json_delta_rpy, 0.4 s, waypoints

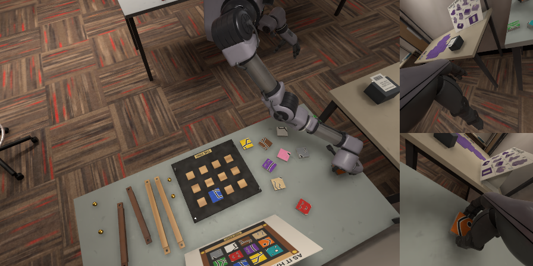R 628 -238 15, 0 0 -100, 80 60 0, 47, tips 14 15 124, 23 77 126, 5 77 125, -12 41 59, -27 38 54. L 230 320 122, 0 0 -100, -100 0 0, 96, tips 15 12 123, 26 -105 124, 5 -106 125, -16 -106 122, -40 -102 103. Base. Camera 189 -806 1031, -22 44 -87, 93 37 -5

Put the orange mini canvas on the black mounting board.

{"right": {"position": {"x": 0.0, "y": 0.0, "z": 5.0}, "grip": 0.33, "thumb": {"thumb_x": 1.3, "thumb_y": 17.7, "thumb_z": -3.1}, "index": {"index_x": -0.9, "index_y": -9.8, "index_z": -1.3}, "middle": {"middle_x": 0.0, "middle_y": -8.1, "middle_z": -2.2}, "ring": {"ring_x": -0.1, "ring_y": 1.4, "ring_z": -2.7}, "little": {"little_x": -0.1, "little_y": 1.5, "little_z": -2.6}}, "left": {"position": {"x": 0.0, "y": 0.1, "z": -0.3}, "thumb": {"thumb_x": 0.0, "thumb_y": -0.1, "thumb_z": 0.0}, "index": {"index_x": 0.0, "index_y": 0.1, "index_z": 0.0}, "middle": {"middle_x": 0.0, "middle_y": 0.1, "middle_z": 0.0}}, "base": {"forward": 0.0, "left": 0.1, "turn_left": 0.0}}
